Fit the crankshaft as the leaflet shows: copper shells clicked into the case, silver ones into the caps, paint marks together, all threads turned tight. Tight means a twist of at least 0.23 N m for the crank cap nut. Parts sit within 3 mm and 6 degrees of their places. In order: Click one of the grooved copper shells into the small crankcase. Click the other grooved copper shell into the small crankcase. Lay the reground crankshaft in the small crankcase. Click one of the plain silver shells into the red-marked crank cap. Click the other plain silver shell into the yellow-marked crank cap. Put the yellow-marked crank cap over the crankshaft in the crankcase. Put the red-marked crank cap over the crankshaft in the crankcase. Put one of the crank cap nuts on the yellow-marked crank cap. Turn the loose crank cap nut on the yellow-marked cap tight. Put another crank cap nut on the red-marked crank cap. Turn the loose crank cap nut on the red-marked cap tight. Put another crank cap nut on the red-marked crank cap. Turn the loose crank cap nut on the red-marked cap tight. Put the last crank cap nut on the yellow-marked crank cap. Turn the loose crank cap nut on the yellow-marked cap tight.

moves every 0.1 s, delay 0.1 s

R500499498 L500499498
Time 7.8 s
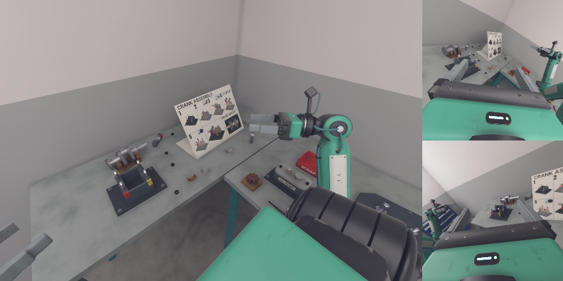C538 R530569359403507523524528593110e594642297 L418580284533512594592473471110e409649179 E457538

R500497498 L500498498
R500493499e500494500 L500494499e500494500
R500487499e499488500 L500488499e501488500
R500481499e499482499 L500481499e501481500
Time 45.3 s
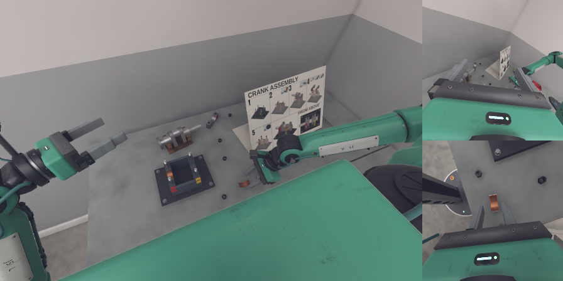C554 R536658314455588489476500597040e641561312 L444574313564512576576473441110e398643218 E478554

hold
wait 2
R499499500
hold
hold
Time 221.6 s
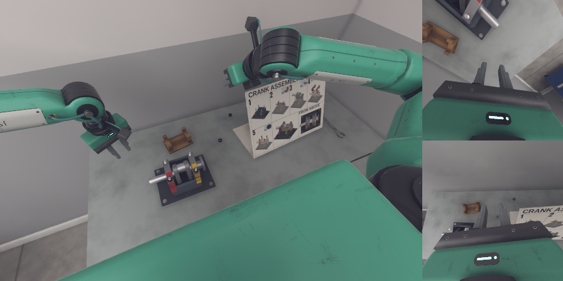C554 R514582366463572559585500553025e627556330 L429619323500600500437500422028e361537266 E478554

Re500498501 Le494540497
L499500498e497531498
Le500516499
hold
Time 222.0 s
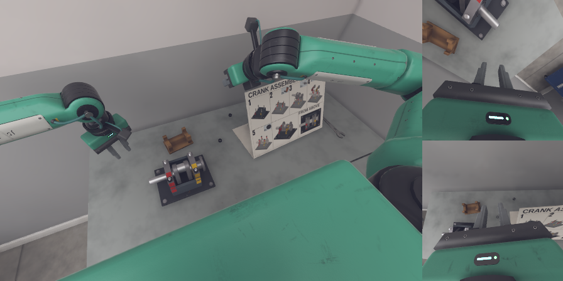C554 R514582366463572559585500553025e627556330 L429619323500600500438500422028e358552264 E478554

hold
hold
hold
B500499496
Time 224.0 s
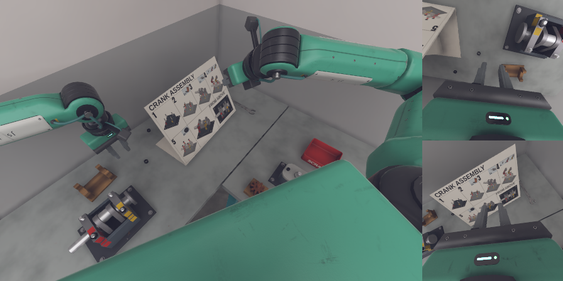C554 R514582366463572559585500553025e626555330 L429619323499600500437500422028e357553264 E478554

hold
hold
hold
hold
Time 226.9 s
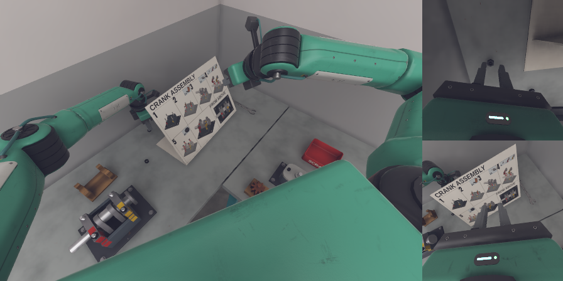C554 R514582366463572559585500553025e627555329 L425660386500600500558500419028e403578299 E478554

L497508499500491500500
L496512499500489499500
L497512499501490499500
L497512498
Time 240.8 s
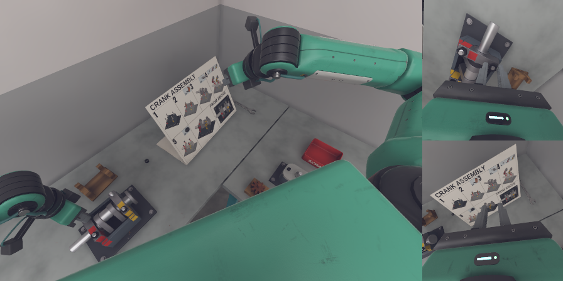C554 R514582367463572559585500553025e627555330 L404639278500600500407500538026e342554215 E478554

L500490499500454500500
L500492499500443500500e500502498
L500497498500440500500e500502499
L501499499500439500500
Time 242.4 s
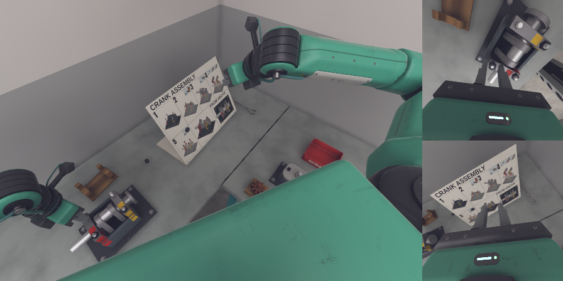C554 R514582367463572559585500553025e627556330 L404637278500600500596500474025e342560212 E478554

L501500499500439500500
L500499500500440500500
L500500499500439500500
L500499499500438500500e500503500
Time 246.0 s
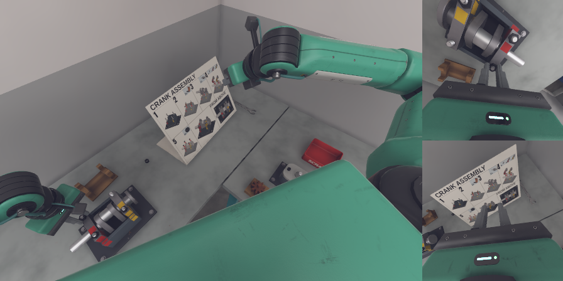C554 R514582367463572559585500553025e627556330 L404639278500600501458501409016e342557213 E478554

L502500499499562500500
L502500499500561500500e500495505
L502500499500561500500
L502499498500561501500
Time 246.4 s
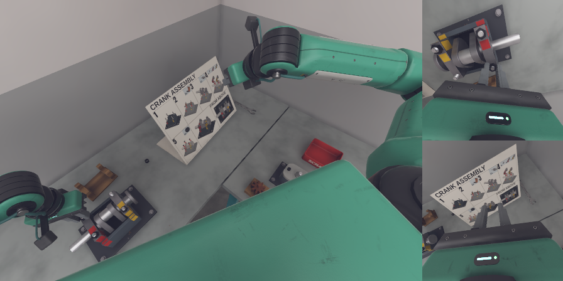C554 R514582367463572559585500553025e627555330 L404639278500600501403500474016e342555214 E478554

L501499498500557501500
L501499498499537500500e500495505
L501499498499515500500
hold
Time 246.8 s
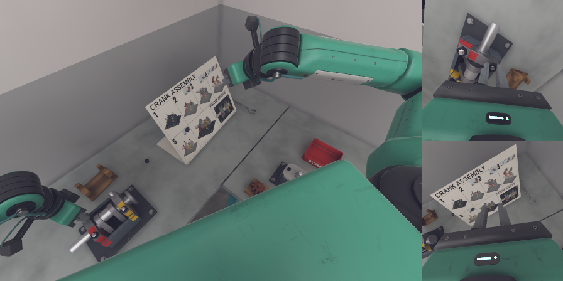C554 R514582367463572559585500553025e627556330 L404639278500600500407500538016e342554215 E478554

hold
L501499499500499500510
L501499499500495500509
L501495499500475500500
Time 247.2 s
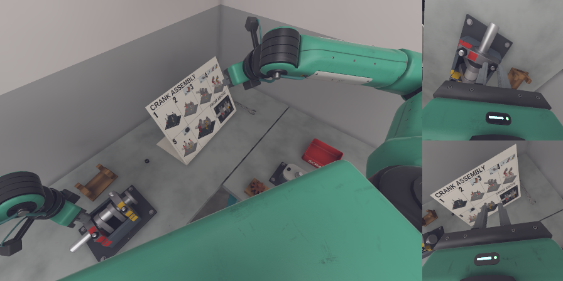C554 R514582367463572559585500553025e627556330 L404639278500600501407500538026e342553215 E478554

L500492499500454500500
L500494499500442500500
L500497499500439500500e500501501
L500499499500439500500
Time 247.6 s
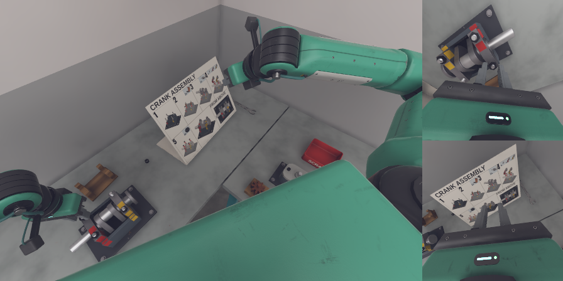C554 R514582367463572559585500553025e627556330 L404637278500600500403500474025e342555214 E478554

L501499499500439500500
L501500499500439500500
L500500499500440500500e499503499
L500499499501439500500
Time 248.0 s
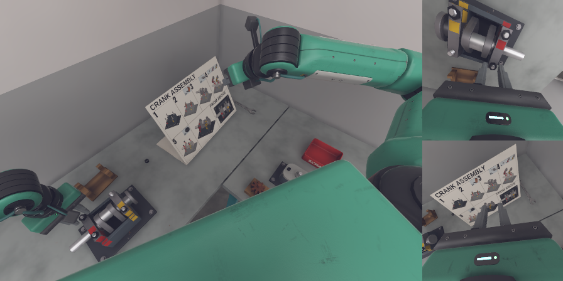C554 R514582367463572559585500553025e627555330 L404637278500600500458500409025e342556214 E478554

L501499499501439500500
L501499499501439500500e500502500
L500500499500439500500
L500499500500439500500
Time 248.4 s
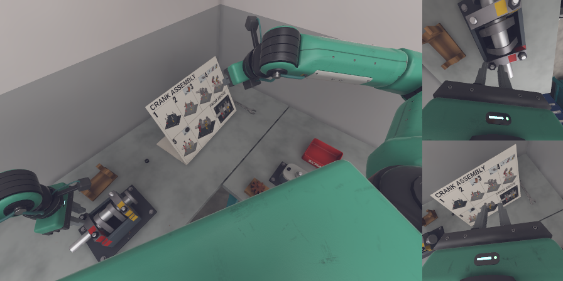C554 R514582367463572559585500553025e627556330 L404637278500600500542500409025e342557213 E478554

L501500499500439500500
L501499499501439500500e500502500
L501499498501439500500
L500499499501439500500
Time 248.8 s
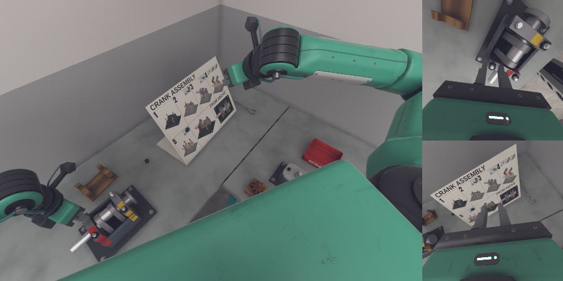C554 R514582367463572559585500553025e627556330 L404637278500600500597500474025e342559213 E478554

L500500499500439500500
L500499499500439500500e500502501
L501499499500439500500
L501499499500439500500
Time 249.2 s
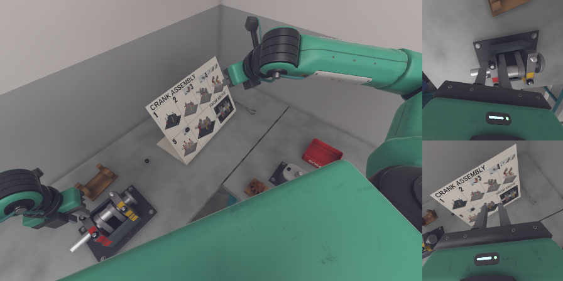C554 R514582367463572559585500553025e627555330 L404637278500600500582500557025e342560212 E478554

L500500499500439500500
L500504499501438500500e501504501
L500507499501443500500e501503502
L501505499500463500500
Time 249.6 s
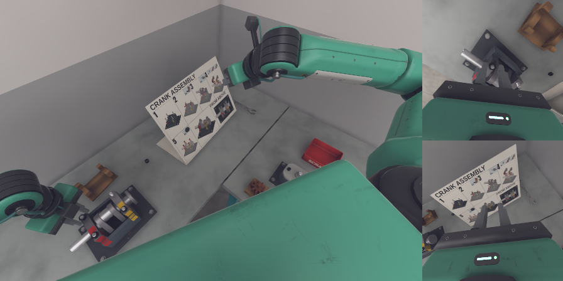C554 R514582367463572559585500553025e627555330 L404638278500600501509499600025e343562211 E478554

hold
hold
L500499499500500500500
L500499499500500500475
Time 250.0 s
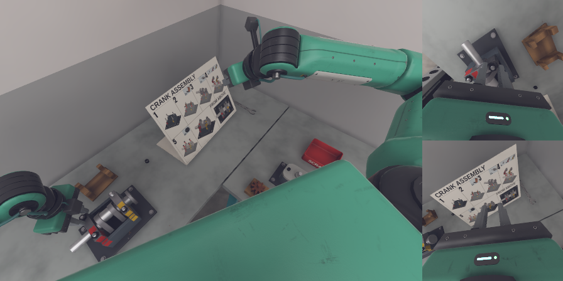C554 R514582367463572559585500553025e627556330 L404639278500600500487500599025e343563211 E478554

hold
hold
hold
L501500499500504500500
L501500499500524500500
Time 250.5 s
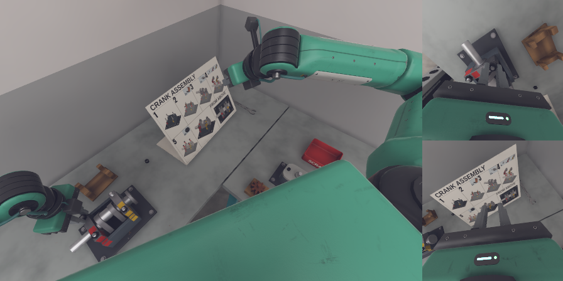C554 R514582367463572559585500553025e627556330 L404639278500600500487500599016e343563211 E478554

L501500499500546500500
L500500499500558500500
L500500499500561500500e499495502
L500500499500561500500
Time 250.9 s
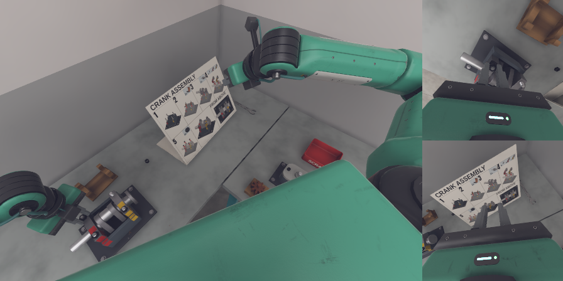C554 R514582367463572559585500553025e627556330 L404640278500600500540500591016e343563212 E478554

L501500500500561500500
L501500500500561500500e499496503
L501500500500561500500
L501500500500561500500
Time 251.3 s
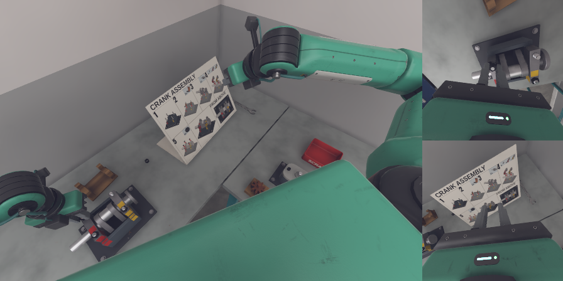C554 R514582367463572559585500553025e627556330 L404639278500600500596500528016e343561212 E478554

L501500500500561500500e500494505
L501500500500560500500
L502500500500561500500
L502500500500561500500
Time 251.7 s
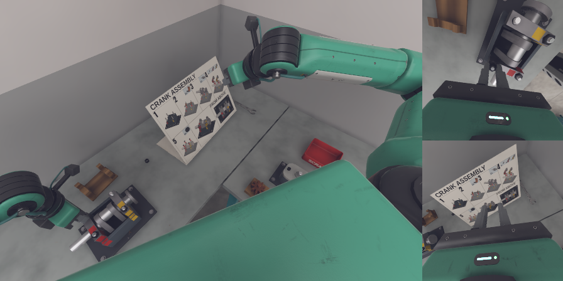C554 R514582367463572559585500553025e627555330 L404639278500600500583500445016e342558213 E478554

L502500500500561500500e500497504
L502500500500562500500
L502500500500562500500e500493506
L502500499500561500500
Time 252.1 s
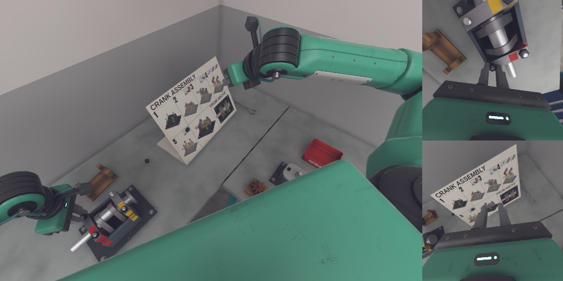C554 R514582367463572559585500553025e627556330 L404640278500600500511500401016e342557213 E478554

L502500499500561500500
L502500499500561500500
L502500499500561501500e500496506
L502500499500561501500
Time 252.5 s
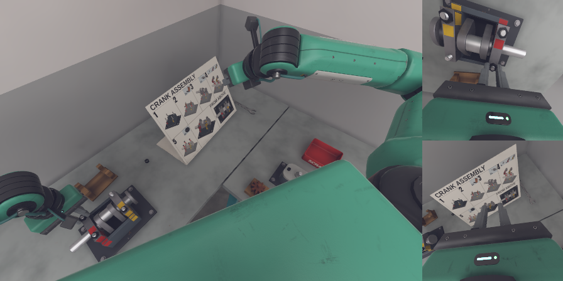C554 R514582367463572559585500553025e627555330 L404639278500600500431500428016e342555214 E478554

L502500499500562500500
L501500498499561500500e500494506
L501500498499557501500
L501500498500537501500
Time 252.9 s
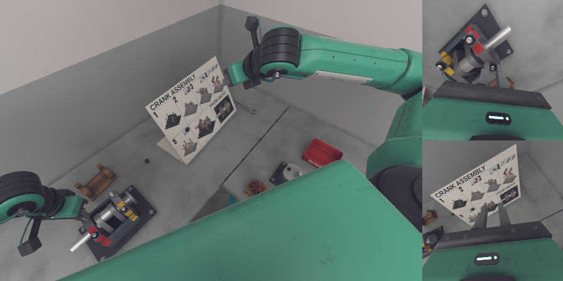C554 R514582367463572559585500553025e627555330 L404640278500600500400500507016e342554215 E478554

hold
L500500498500502500500
hold
hold
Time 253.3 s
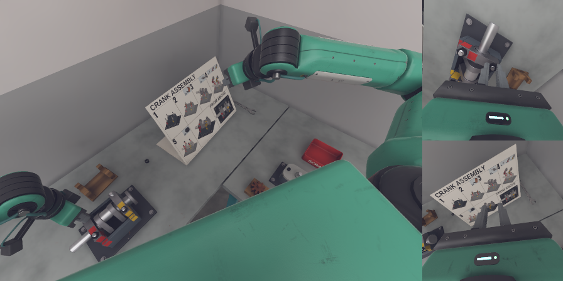C554 R514582367463572559585500553025e627556330 L404640278500600500408500539016e342553215 E478554

L500500498500499500510
L500499498500495500509
L501495498500475500500
L501492500500454500500e500501501
L501494500500442500500
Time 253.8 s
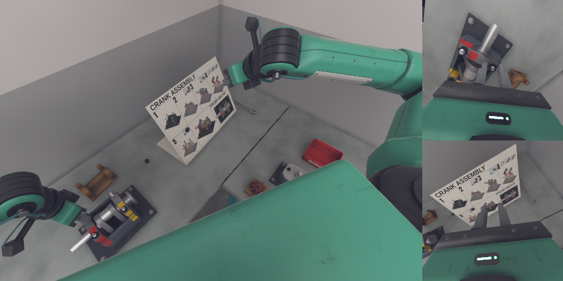C554 R514582367463572559585500553025e627556330 L404639278500600500403500526025e342553215 E478554

L500497499500439500500
L500499498500439500500e500502500
L500499499500439500500
L501499499500438500500
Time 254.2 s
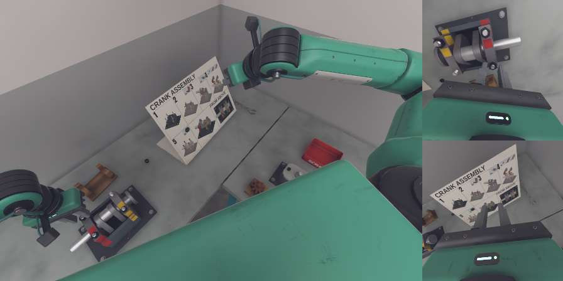C554 R514582367463572559585500553025e627555330 L404638278500600500416500445025e342554214 E478554

L501500499501439500500
L501500499501439500500e499503498
L500499499501439500500
L500499499500438500500
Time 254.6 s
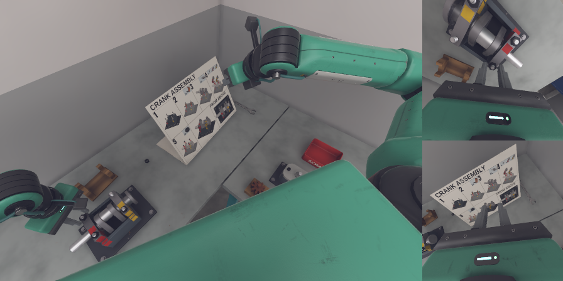C554 R514582367463572559585500553025e627555330 L404638278500600500488500401025e342556214 E478554

L501499499500439500500e499502500
L501499499500439500500
L501499499501439500500
L500500499501439500500
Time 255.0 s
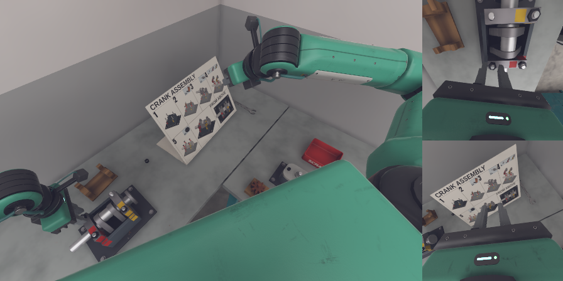C554 R514582367463572559585500553025e627555330 L404637278500600500569500428025e342557213 E478554

L500500499501439500500e500503499
L500499499500439500500
L501499499500439500500
L501500499500439500500e500503501
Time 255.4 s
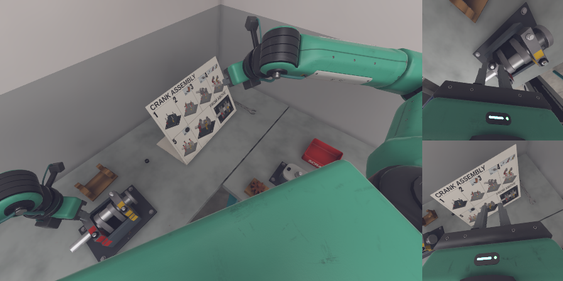C554 R514582367463572559585500553025e627555330 L404637278500600500600500506025e342559212 E478554

L500500499501439500500
L500499499501439500500
L500500499500439500500
L500503499500439500500e501504503
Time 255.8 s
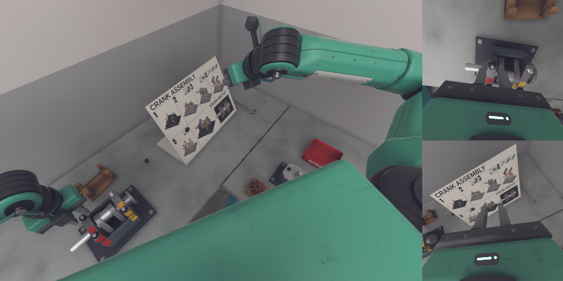C554 R514582367463572559585500553025e627555330 L404638278500600501560500580025e342561211 E478554

L501507499500443500500
L501505499500464500500
L501502499500485500500
hold
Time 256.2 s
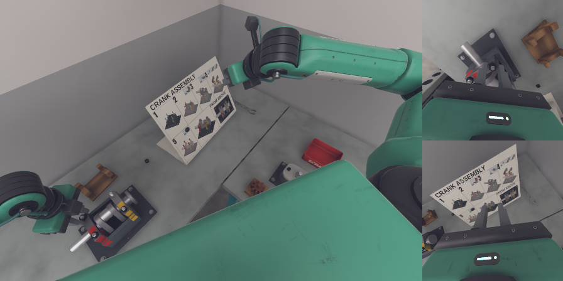C554 R514582367463572559585500553025e627555330 L404640278500600500489500599025e343563212 E478554

L500499499
hold
hold
L501499499500500500475
hold
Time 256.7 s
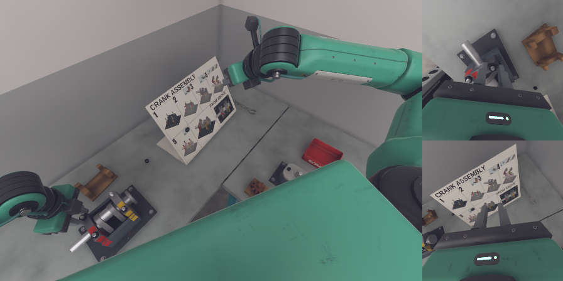C554 R514582367463572559585500553025e627555330 L404640278500600500487500599025e343563212 E478554

hold
hold
L500499499500514500500
L500499499500537500500e500496503
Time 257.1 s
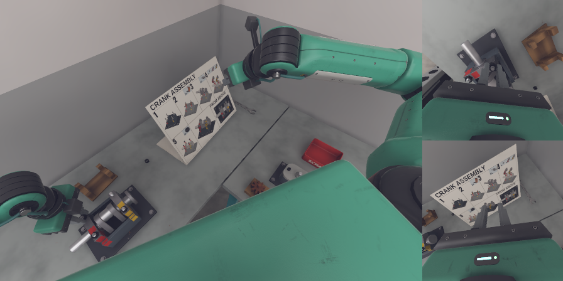C554 R514582367463572559585500553025e627555330 L404640278500600500488500599016e343563212 E478554

L500499499500554500500
L500499499500560500500
L500499499500561500500e501497504
L500499500500561500500
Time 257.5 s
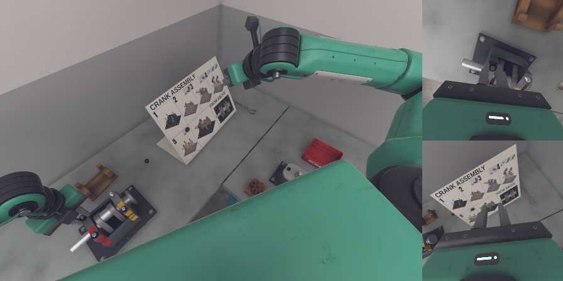C554 R514582367463572559585500553025e627555330 L404640278500600500559500581016e342561212 E478554

L500499500500561500500e500495504
L501499500500561500500
L501499500500561500500
L501499500500561500500e501495506
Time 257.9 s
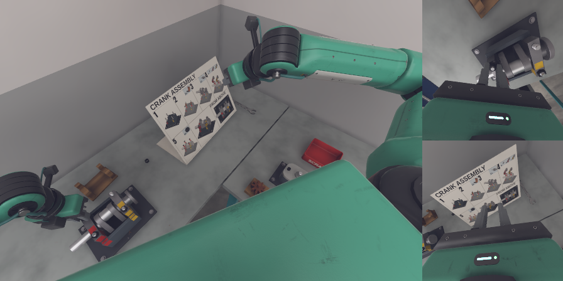C554 R514582367463572559585500553025e627555330 L404640278500600500600500506016e342560213 E478554

L501499500500561500500
L501499500500561501500
L502499500500561501500e499495505
L502499500500561500500
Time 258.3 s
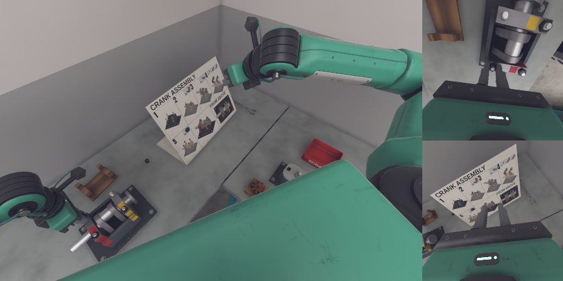C554 R514582367463572559585500553025e627556330 L404640278500600500569500428016e342558213 E478554

L502499500500561500500
L502499500500562500500e500496504
L502499500500562500500
L502499499500561500500
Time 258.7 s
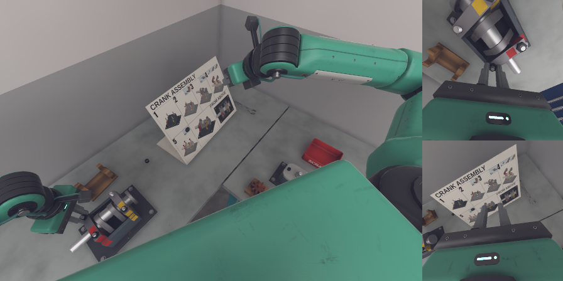C554 R514582367463572559585500553025e627556330 L404640278500600500489500401016e342557214 E478554

L502499499500561500500e501495506
L502499499500561500500
L502499499500561501500
L502499499500561501500e500495507
